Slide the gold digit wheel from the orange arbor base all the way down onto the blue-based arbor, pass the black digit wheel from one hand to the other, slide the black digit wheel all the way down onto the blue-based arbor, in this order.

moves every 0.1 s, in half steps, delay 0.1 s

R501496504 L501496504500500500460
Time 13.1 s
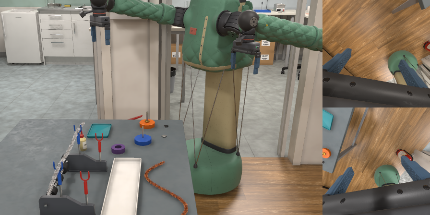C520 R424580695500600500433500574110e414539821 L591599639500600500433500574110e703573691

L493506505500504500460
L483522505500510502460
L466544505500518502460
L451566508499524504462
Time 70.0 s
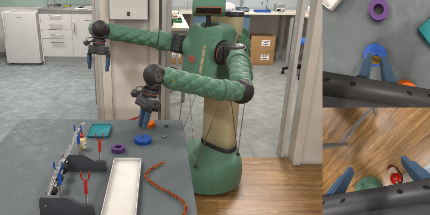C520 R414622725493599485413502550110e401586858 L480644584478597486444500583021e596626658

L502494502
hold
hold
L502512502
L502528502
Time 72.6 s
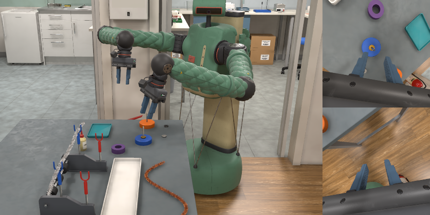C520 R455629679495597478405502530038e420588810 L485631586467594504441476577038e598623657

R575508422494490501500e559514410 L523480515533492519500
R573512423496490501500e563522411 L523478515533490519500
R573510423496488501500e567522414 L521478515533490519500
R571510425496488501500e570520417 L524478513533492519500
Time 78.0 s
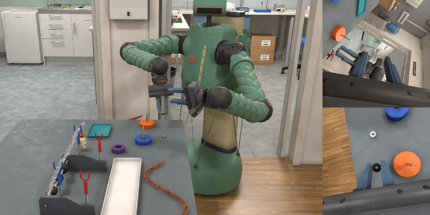C520 R501644624513584447401513496021e451606773 L508613594417514554475404486038e621650662

R479472504467492483500e454554533
R481472504467492481500e461554533
R481470504467490481500 Le488498500
R480474506467490483500 L502498502
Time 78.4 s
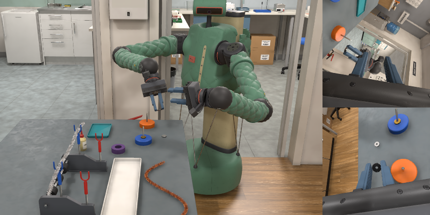C520 R496639624527567431404524486021e440615782 L508613594417514554475404486038e621651661

R480468506467492483500
R480472506469492483500
R478470506469492483500
R478470506467492483500
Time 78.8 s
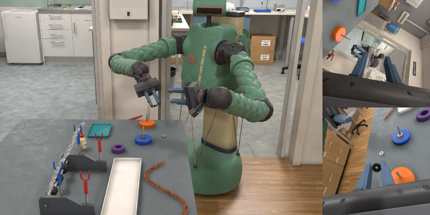C520 R492633625538546420409531474021e434627789 L508613594417514554475404486038e621650661

R480470508467492483500 L499494506
R480470508467492483500 L489496516
R480470508467492483500 L477498530
R480470508467492483500 L460500547
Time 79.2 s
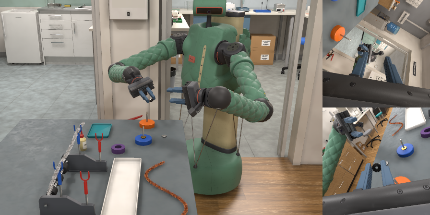C520 R487627626547521414414534461021e434644793 L506613597417514554475404486038e621651662

R480470510467490483500 L446498562
R480468510467490481500 L436500574e482524508
R480468510467492481500 L435502576
R481468510467492483500 L437500575
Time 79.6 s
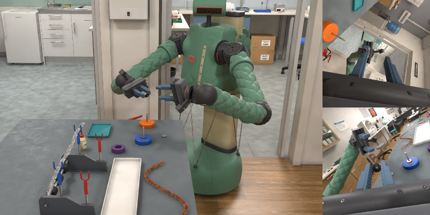C520 R482621627554494416422534448021e444665793 L493614611417514554475404486038e620656663

R479472512469492483500 L441500569
R479472512471492484500 L449500561
R481476510474494486500e572542468 L462498545
R490480510480496490500e557526473 L475498532500498502500
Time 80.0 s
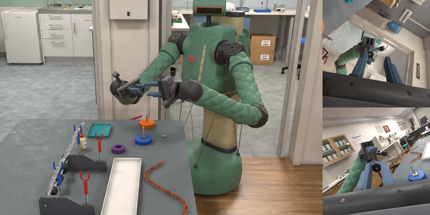C520 R477616629556472422428530437021e458678789 L482615622417514554475404486038e617660665

R494486507486496491500e544514476 L483498525
R497488505 L491496514
R499492504
L499496504
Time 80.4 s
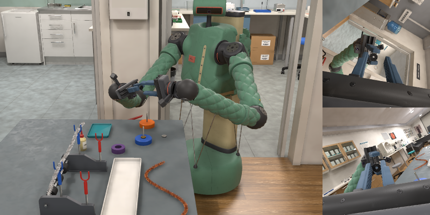C520 R477615630556465425431529434021e462681787 L479615625417513554476404486038e616661665

hold
R499496504498500500500
hold
hold
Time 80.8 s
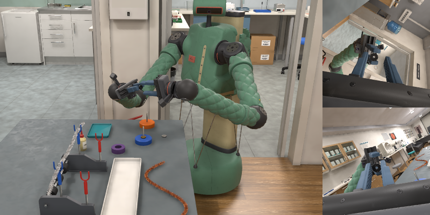C520 R476615630556464426431528434021e463681787 L479615625417513554476404486038e616661665

R502496502 L494500511
L488502518
L486502520
L489500516
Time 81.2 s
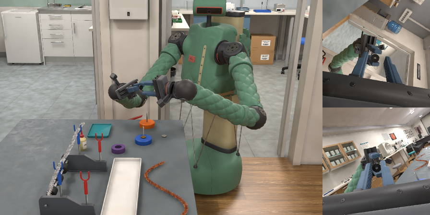C520 R476615630556464426431529434021e463681787 L477616628417513554476404486038e615662665

L493498513
hold
hold
L500496502500500500462
hold
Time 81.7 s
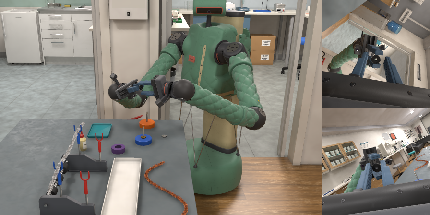C520 R477615630556464426431529434021e463681787 L476616629417513554476404486038e615663666

hold
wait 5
L502494502
hold
hold
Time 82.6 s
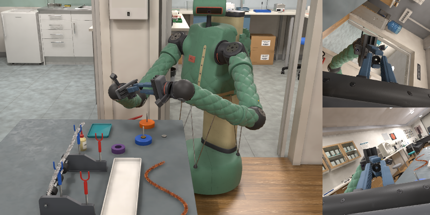C520 R477615629556464426431529434021e463681787 L476616629417513554476404486021e615663666

hold
R499498504500500500524
hold
R499496504 L502496502
hold
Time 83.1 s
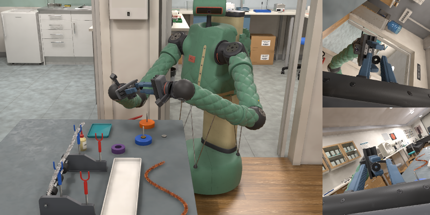C520 R476615630556464426431529434045e463681787 L476616629417513554476404486021e615663666

hold
hold
R494496511 L505496497
R483498523 L513496486498500498500e497488495
R467500540 L515500479494498491500
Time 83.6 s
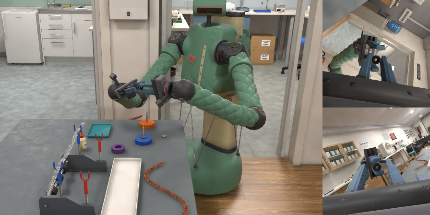C520 R475615631556464426431529434045e462682788 L477616627417514554475404486021e616662665

R451498559 L508504473488496481500
R441500569e462518545 L500512471481494474500
R443500566 L498512471477492471500
R454500554 L501514467477492471500
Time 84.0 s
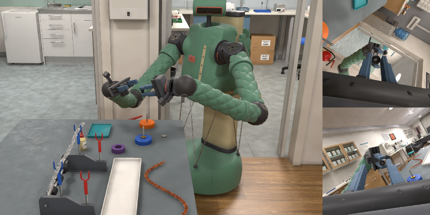C520 R464616644556464425431529434045e453686799 L478619621419533548460408495021e616653662

R470498539500500502500 L501514467477492471500
R481498523 L501514467477492471500
L501512467477492471500
L500512469477492471500
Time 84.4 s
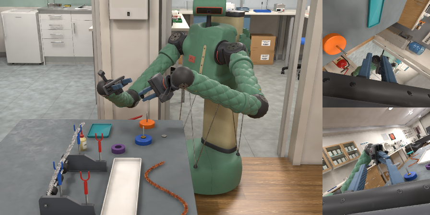C520 R459616649556465425430528434045e451688803 L478623614426556537442419506021e614643659

L501512467477490471500
L501512467478490469500
L502510470479492471500
L502510470477492471500
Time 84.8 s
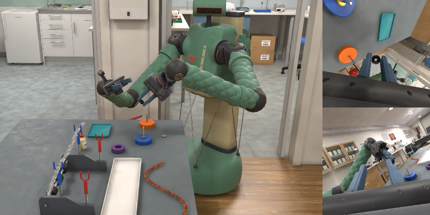C520 R459616649556465425430528434045e451688803 L478626606438575523425435513021e609634658

R501496504 L503510468477492471500
L503508468477492471500e458462497
L505508466477492471500e458460497
L505508468477492471500
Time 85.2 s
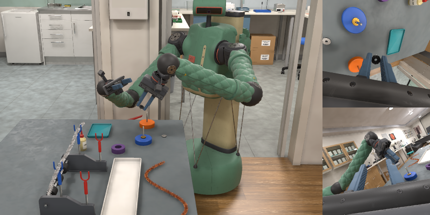C520 R459616649556465425430528434045e451688803 L479629599455589506413455518021e604626657

L505508468479492471500
L503508468479492471500
L505506466477492471500
L505504468477494471500
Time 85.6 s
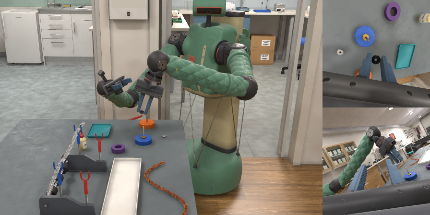C520 R459616649556465425430528434045e451688803 L480632591475596490404477518021e597620657

L505504468477492471500
L504510472481492474500
L502522482486496481500
L502528490490498488500
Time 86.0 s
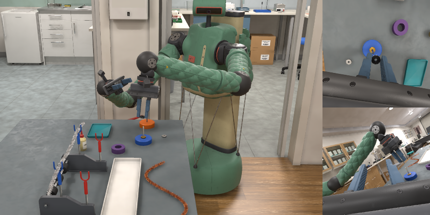C520 R459616649556464425430528434045e451688803 L481635585494597477401497515021e590616658

L503528496
L502518502
L502506502
L499498504
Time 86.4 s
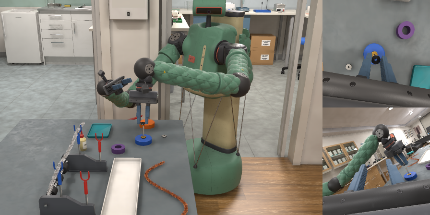C520 R459616649556465425430528434045e451688803 L481640584496597475401500514021e590618658

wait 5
R502496502
hold
R502496502
hold
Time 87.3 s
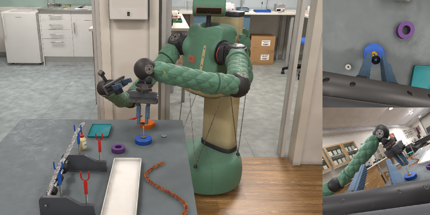C520 R459616649556465425430528434045e451688803 L481640584496597475401500514021e590618658

hold
L502502502
L504506503
L504508503
L504506503e489506504
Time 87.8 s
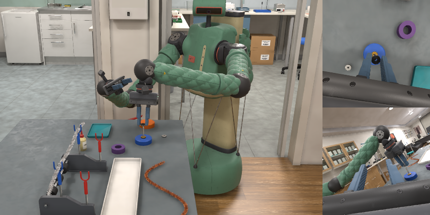C520 R459616649556465425430528434045e451688802 L481642584496597475401500514021e591619658

L501506504e485504503
L501506504
L499508504
R500496502 L500506500
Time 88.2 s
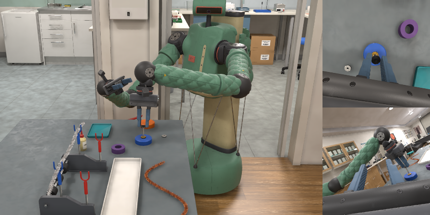C520 R459616649556465425430528434045e451688803 L481644584496597475401500514021e592619658

L500502502
hold
hold
hold
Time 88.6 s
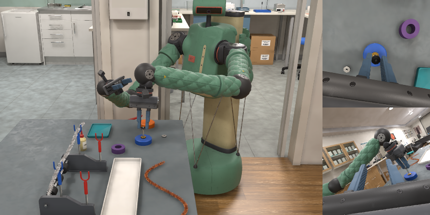C520 R459616649556465425430528434045e451688802 L481645584496597475401500514021e592620658

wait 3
L499494504
hold
hold
L501510504
L501526504
R502496502 L500536502
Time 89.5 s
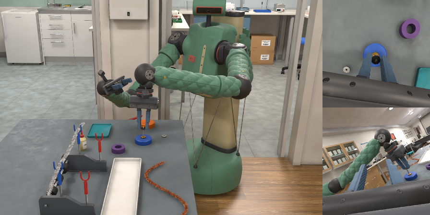C520 R459616649556465425430528434045e451688803 L481648584496597475401500514021e592621658

L500534502
L500524502
L502514502
L501504504
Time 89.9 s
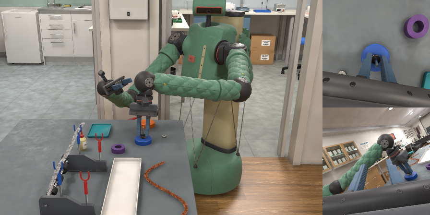C520 R459616648556465425430528434045e451688802 L481654584496597475401500514021e593624658

R499496504
hold
hold
L501498504500500500517
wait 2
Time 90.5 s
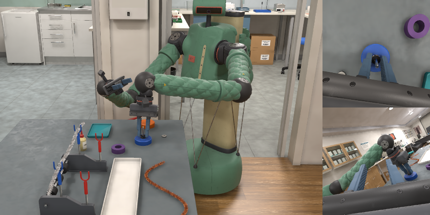C520 R459616649556465425430528434045e451688802 L481654584496597474401500514029e593624658

hold
L500494502
L500482502
L500466502
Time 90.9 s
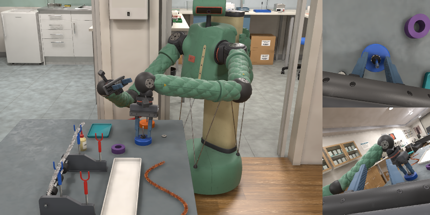C520 R459616649556465425430528434045e451688802 L481653584496597475401500514038e593624658

L501442504e475472501
L501424504
L502410502
L499412504
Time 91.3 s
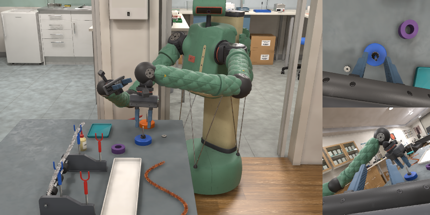C520 R459616649556465425430528434045e451688803 L481639584496597475401500514038e591617658

L500422502
L500434502
L499450504
L499466504
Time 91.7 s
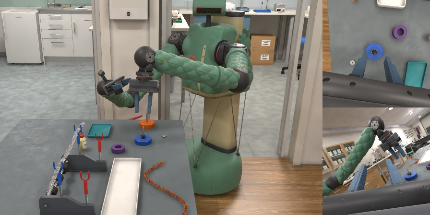C520 R459616649556465425430528434045e451688802 L481626584496597475401500514038e588611658

L502482502
hold
hold
hold
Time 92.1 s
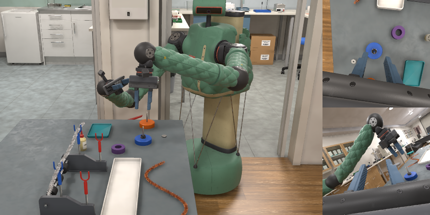C520 R459616648556465425430528434045e451688802 L481624584496597475401500514038e588610658

hold
hold
hold
hold
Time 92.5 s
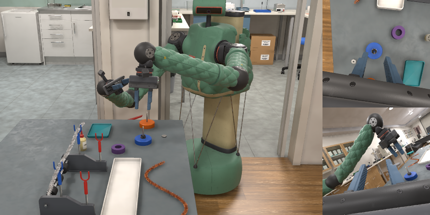C520 R459616649556465425430528434045e451688802 L481624584496597475401500514038e588610658

hold
hold
hold
hold
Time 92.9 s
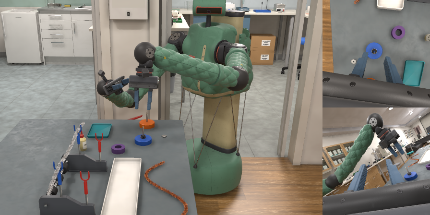C520 R459616649556465425430528434045e451688802 L481624584496597475401500514038e588610658

done
